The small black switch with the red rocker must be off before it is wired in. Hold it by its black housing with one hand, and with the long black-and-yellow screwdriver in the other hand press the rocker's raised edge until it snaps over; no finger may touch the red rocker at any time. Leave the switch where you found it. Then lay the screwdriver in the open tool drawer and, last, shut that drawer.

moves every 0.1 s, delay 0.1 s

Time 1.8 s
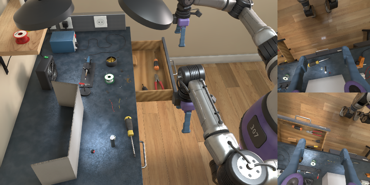C546 R552683521500600500505500400100e625653544 L540691403500600500505500400100e560648326

hold
R500502500 L500502500
R500505500e500505500 L500505500e500505500
R500510500e500511500 L500511500e500511500
R500515500e500516500 L500515500e500516500
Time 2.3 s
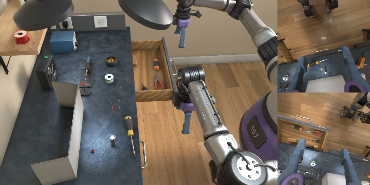C546 R552685521500600500505500400100e625653544 L540693403500600500505500400100e560649326

R500520500e500519500 L500519500e500519500
R500524500e501521500 L500524500e500522500
R500525500e501522500 L500525500e500523499
R500523500e501522500 L500523500e500522500
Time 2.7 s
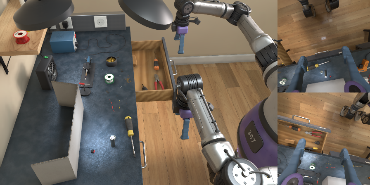C546 R552695521500600500505500400100e625662544 L540702403500600500505500400100e560657326

R500521500e500521500 L500521500e500521500
R500519500e500521500 L500520500e500520500
R500521500e500522500 L500521500e500522500
R500522500e500522500 L500522500e500522500
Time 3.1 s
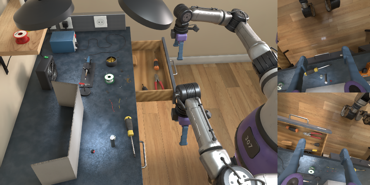C546 R552706521500600500505500400100e625674544 L540713403500600500505500400100e560669326

R500522500e500521500 L500522500e500522500
R500520500e500520500 L499519500e500520500
R500519500e500520500 L500519500e500520500
R500520500e500520500 L500520500e500520500
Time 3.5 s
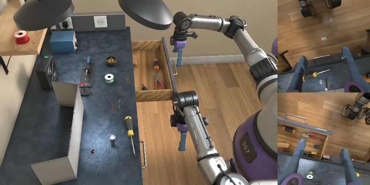C546 R552715521500600500505500400100e625683544 L540723403500600500505500400100e560679326

R500520500e500520500 L500520500e500520500
R500520500e499520500 L500520500e500519500
R500520500e500520500 L500520500e500520500
R500519500e500519500 L500519500e500519500
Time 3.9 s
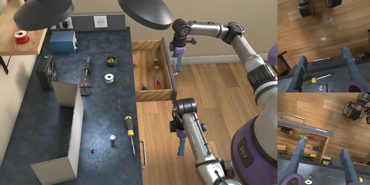C546 R552723521500600500505500400100e625690544 L540731403500600500505500400100e560686326

R500519500e500519500 L500519500e500519500
R500519500e500519500 L500519500e500519500
R500519500e500519500 L500519500e500519500
R500516500e499518500 L500517500e500518500
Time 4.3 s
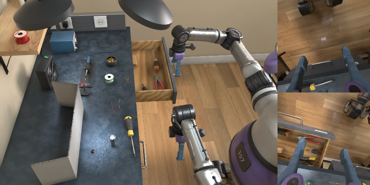C546 R552732521500600500505500400100e625699544 L540739403500600500505500400100e560694326

R500512500e498517500 L500512500e500515500
R500507500e498511500 L500506500e500509500
L500502500
hold
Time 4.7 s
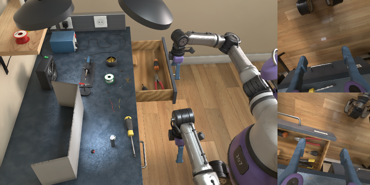C546 R552736521500600500505500400100e625706544 L540744403500600500505500400100e560701326

hold
hold
hold
R497500497500498500500 L499500499500501500500
R494500493500496500460 L498500499499503501460
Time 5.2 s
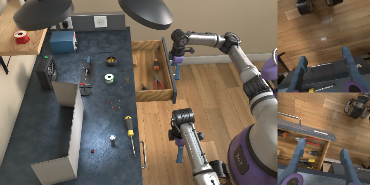C546 R552736521500600500505500400100e625706544 L540744403500600500505500400100e560701326

R491499488500493500500 L496499498498506502460
R487499483500489500500 L495497497498509503460
R482498476501486500500e480479493 L493496496498513504460
R478497472501483500500 L492496495497515505477
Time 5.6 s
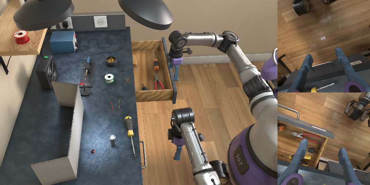C546 R547736515500600500519500402065e617699542 L538743402496600498493497400054e560699327

R476496471501482500500 L491496495497516505500
R477498470500482499500 L490495496496516505500
R476498469500482500500 L490495495496516505500
R476497469500481501500 L491495495497516506500
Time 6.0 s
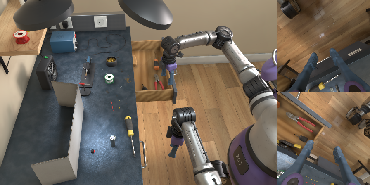C546 R536734501501600502545501411060e604690535 L534741400487599494469491405036e560697326

R476497469500481500500 L491495495497516506500
R476497470500482500500e472484479 L490495496496517505500e502492496
R476498470500482500500 L490495496496517505500
R477497470501482500500 L491495495497516505500
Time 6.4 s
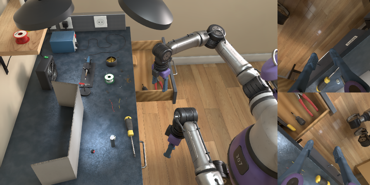C546 R526733489501600502566501425060e595684529 L530739398479598494450484415036e561695325

R476497469501481500500 L491495495497516505500
R476497469500481501500 L490495495496516506500
R476497470500482501500 L491495496496517506500
R476497470501482500500e476494470 L491495496497517505500
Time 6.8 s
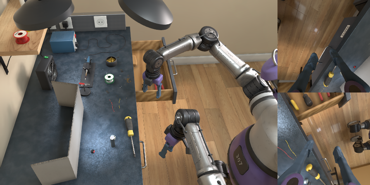C546 R515732476500600504585502447060e582681518 L526736396469595495432474431036e561693322

R476498469501482500500e477495468 L490495496497516505500
R477497469500482500500e478498468 L490495496497516505500
R476497470500481500500e479500467 L490495496496516505500
R476497469500481500500 L491495496496516506500
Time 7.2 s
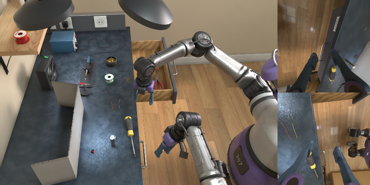C546 R505731462500600505596501473060e571679503 L521734394461592499419465452036e562693317

R477498470501482500500 L491495496497517506500
R477498472501483501500 L491495496497517505500
R480498475500485501500 L491495496497516505500
R485498480500488500500 L491495496496516505500
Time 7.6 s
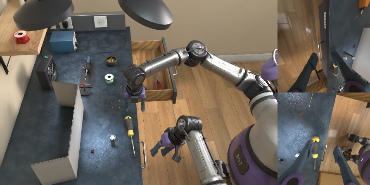C546 R493729447499600505600501504060e561682484 L517731392453588506413455480036e564692311

R490498487500492501500 L491495496496516505500e504498488
R493500492500495501500 L491494496497516505500e504498489
R496500496 L491494496497516505500e504500488
L492496496497515505500
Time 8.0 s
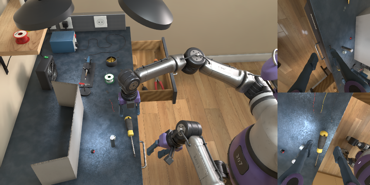C546 R489729442498600505599501516060e559683477 L513729391449585514415448504036e565692306

L493497497497513505500
R500500501500500500500 L494497498498511504500
R500500500 L496498499499507502500
L498499499499504501500
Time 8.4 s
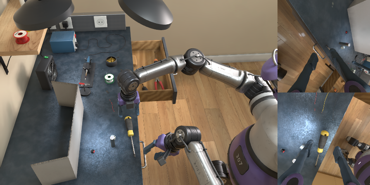C546 R488729442498600505599501516060e559683477 L510728390447582520420443521036e566693303

hold
hold
R500507500500500500496
R499516501
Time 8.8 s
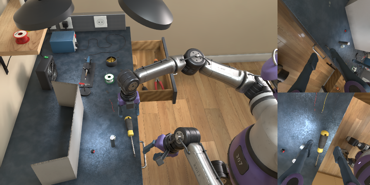C546 R488729442498600505599501516060e559683477 L509727389447582522422443524036e566693303

R498527501e498509504 L500500500
R498535501e497512504
R498534501
R499527501
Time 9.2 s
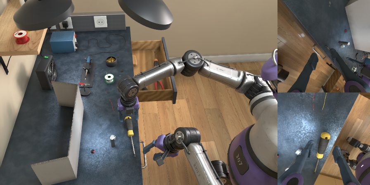C546 R488740442498600505599501516056e558687479 L510727389447582521422443524036e566693303

R499517500
R500509500
R500504500
hold
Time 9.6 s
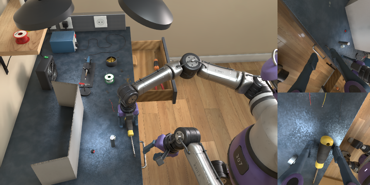C546 R487748442498600505599501516056e557691480 L509727389447582521422443524036e566693303

hold
R500500500500500500460
R500500500500500500460
R500500500500500500460
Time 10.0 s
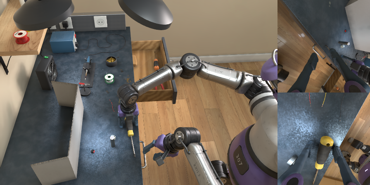C546 R487749442498600505599501516042e557691480 L509727389447582521422443524036e566693303

R500500500500500500468
hold
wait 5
R501495501 L498500500499501501500
R502490501500501500500 L496500499498503502500
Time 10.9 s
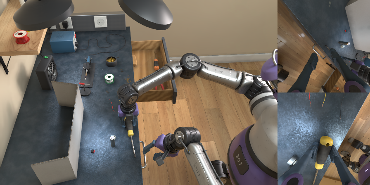C546 R487749442498600505599501516031e557691480 L509727389447582521422443524036e566693303

R504485502499502499500 L493500499496505503500
R508483503498503498500 L490500498494507505500
R513484504496506497500 L487500499492509507500
R518486503494509496500e508491518 L484499498491510508500
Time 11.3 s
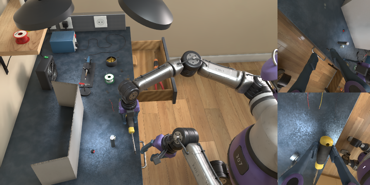C546 R490742443500600503599499511031e559688484 L506727389443580520428440536036e566693304

R521493504493512495500e509493522 L483500498491511509500
R524500504492513494500 L483500498490512509500
R525503504491514493500 L483500498489512509500
R525503505491515493500 L483500498490512509500
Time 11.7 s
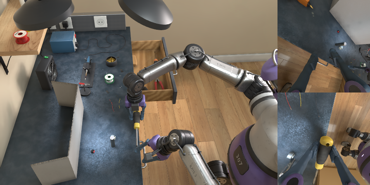C546 R499740445506600493600494496031e563686492 L499727388437575519442438554036e566693304

R525503504490515493500 L482500498490512509500
R525504503490514493500 L482500498490512509500
R523504500491514492500e514505524 L483500499490512509500
R522503497491514492500e514503521 L483500498490512509500
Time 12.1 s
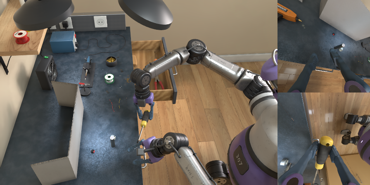C546 R510741446512596477595482475031e569689505 L491727387431569520463442572036e566693305

R521503493491514493500 L483499499490512509500
R519503490491514494500 L483499500490512509500
R518503486491514493500 L483500502490512509500e499498504
R517503483491514493500 L483500503490512509500
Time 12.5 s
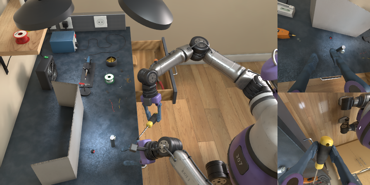C546 R519743443515591461585468458031e574692514 L483727387426563523485451586036e565693305

R517503483491515493500 L483499505490512509500
R517503483491515494500 L482500506490512509500
R516503483491514494500 L482500507490512509500
R516503483490514494500 L483500506490512509500
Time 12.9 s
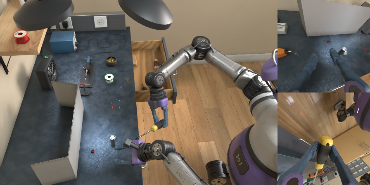C546 R527745436513583445570453446031e579695520 L475727389422556528508465593036e564693308

R516503483491514493500e511506512 L483500505490511509500
R516502484491513494500e510502509 L483499507490511509500
R513502487493511495500e509502508 L483500507490512509500
R510502490494509496500 L483502507491511508500
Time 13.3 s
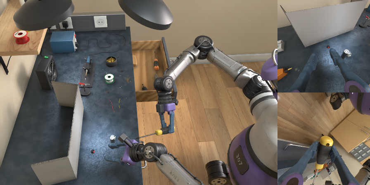C546 R534746428508573432552439440031e583698525 L467727392420550534529482594036e563694312

R507501492496506497500 L482505509493509507500
R505501496498504498500 L482510511494507506500
R502500498 L483515513496505504500
R500500500499500500500 L483517514498503502500
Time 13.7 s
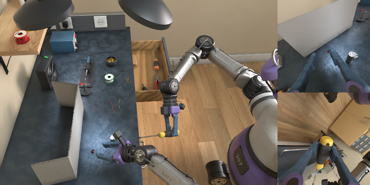C546 R538747424504568427542433439031e586699527 L459729396421546540544497590036e561697319

L485517513
R500500500 L488515511
L492510508
L495506504
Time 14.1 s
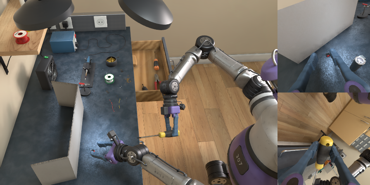C546 R538747424504568427542432440031e586699527 L453737402421545541546500589036e559704330

L497503502
L499501501
hold
hold
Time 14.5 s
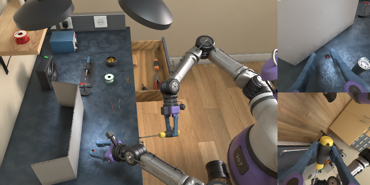C546 R538747424504568427542432440031e586699527 L451738404421545541546500589036e559706333

L499502501500500500492
L497505502
L495509505
L493511506
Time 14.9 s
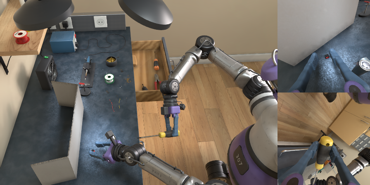C546 R538747424504568427542432440031e586699527 L451740404421545541546500589028e559707335

L493512507500501500500
L494512505
L496511503
L497508502
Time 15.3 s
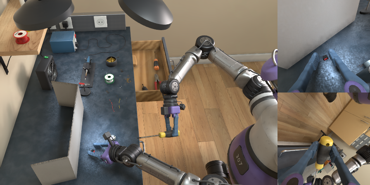C546 R538747424504568427542432440031e586699527 L448745407421545542547500588028e560713342

L498505501
L499503501
hold
hold
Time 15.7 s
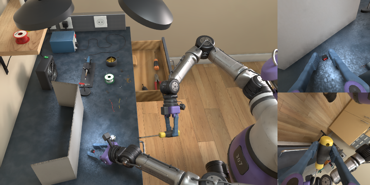C546 R538747424504568427542432440031e586699527 L447747407421545542547500588028e560715345

L500502500500500500480
hold
hold
hold
L500501500
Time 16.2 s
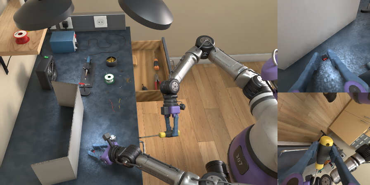C546 R538747424504568427542432440031e586699527 L447747407421545542547500588015e560715345

hold
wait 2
L500501500500500500510
L500501500500500500508
hold
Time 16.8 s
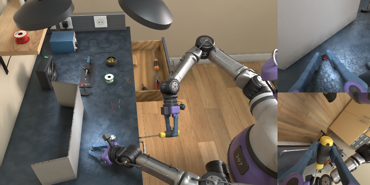C546 R538747424504568427542432440031e586699527 L447747407421545542547500588014e560715345

hold
hold
L499500502
hold
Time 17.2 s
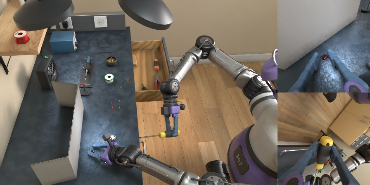C546 R538747424504568427542432440031e586699527 L447747407421545542547500588022e560715345

L498501501
hold
hold
L500502500
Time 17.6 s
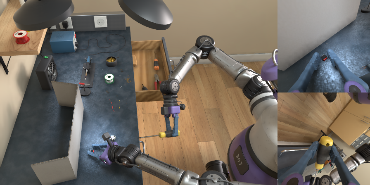C546 R538747424504568427542432440031e586699527 L447747408421545542547500588022e561715347

L500502500500500500490
L500502500500500500490
L500502500500500500490
L499502499500500500492
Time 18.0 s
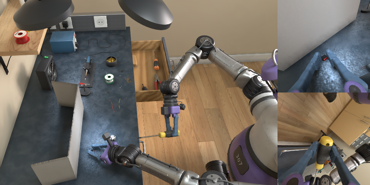C546 R538747424504568427542432440031e586699527 L447747408421545542547500588015e561716347

hold
hold
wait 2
L500499499
L501495497
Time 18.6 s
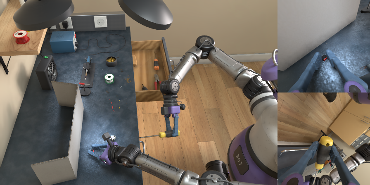C546 R538747424504568427542432440031e586699527 L447747408421545542547500588014e561715347

L503488495
L506483495
R499500499 L511480493500498501500e498472473
R498500498500501500500 L516480491500497502500e499469468
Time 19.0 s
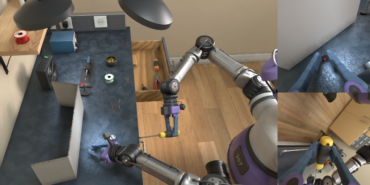C546 R538747424504568427542432440031e586699527 L448743406421545542547500588014e560712341

R496501493500502500500 L522484489501496503500
R493502487500502500500 L526487490502494504500
R490503482500503499500 L531488491502492505500
R486503477500504499500 L535487491503491507500
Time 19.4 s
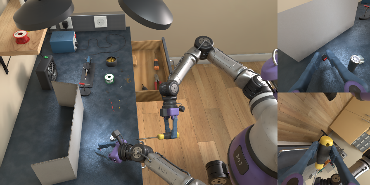C546 R536747421503568427541432439031e583699524 L457735402416540537541501591014e560701326

R484501475500504499500 L533487490503491507500
R484498476500503500500 L528490492502492506500
R486497481500502500500e486493482 L521493495502494505500
R489496486 L514496496501496503500
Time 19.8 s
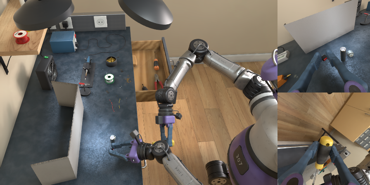C546 R529748411500568427536432436031e574698516 L472730398408530527529501596014e562701314

R492496491 L507499498
R495497495 L502499500
R497499497
hold
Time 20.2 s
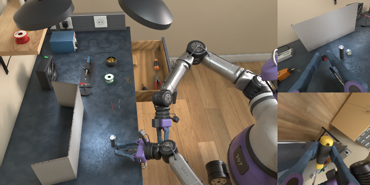C546 R525746406500568427535432436031e571696511 L476729396407527524525501597014e562701312

hold
R497498501
R494497500
R492497499
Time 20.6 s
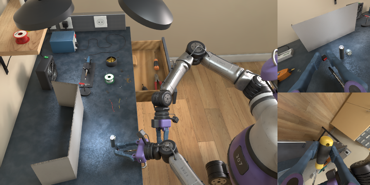C546 R524746406499568427535432436031e571696511 L475729396407527524525501597014e562701312

R491496499
R492497499
R494498498
R495499499
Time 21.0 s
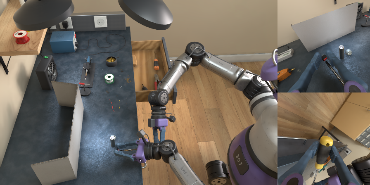C546 R520745405500568427535432436031e569697508 L475729396407527524525501597014e562701312

R497499499
R497499500
R498499500
hold
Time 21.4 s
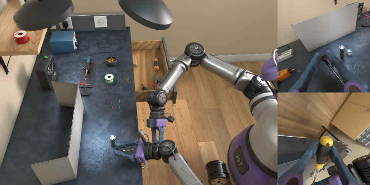C546 R519744405500568427536432436031e568697508 L475729396407527524525501597014e562701312

hold
R498499500
L502501501501500500500
hold
R498499500 L502501502500500500500
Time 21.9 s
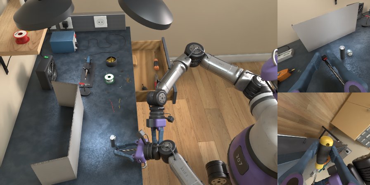C546 R519744405500568427536432436031e568697508 L475729396407527524525501597014e562701312

L502500502
hold
hold
R498499499
